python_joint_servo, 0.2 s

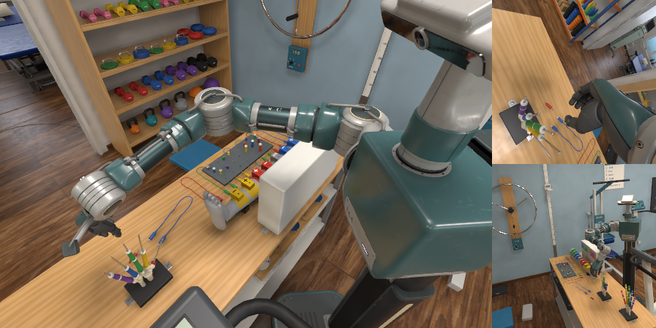R joints 89 25 -97 73 59 -81 66, 677 -113 998, -17 -15 -97, 95 -30 -12, 22, tips 15 28 124, 21 65 125, 4 65 125, -13 66 122, -28 68 109. Torso joints 750. Base. Camera 340 265 1577, -4 -73 -68, -100 6 -1
arm.servo_j([1.558, 0.431, -1.690, 1.278, 1.031, -1.406, 1.158])
arm.gripper.move(0.022)
arm.move_thumb(0.015, 0.028, 0.124)
arm.move_index(0.021, 0.065, 0.125)
arm.move_middle(0.004, 0.065, 0.125)
arm.move_ring(-0.013, 0.066, 0.122)
arm.move_little(-0.028, 0.068, 0.109)
torso.move(0.750)
base.move(0.000, 0.000, 0.000)

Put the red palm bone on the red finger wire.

arm.servo_j([1.569, 0.577, -1.711, 1.462, 1.004, -1.452, 1.280])
arm.move_thumb(0.015, 0.029, 0.125)
torso.move(0.748)
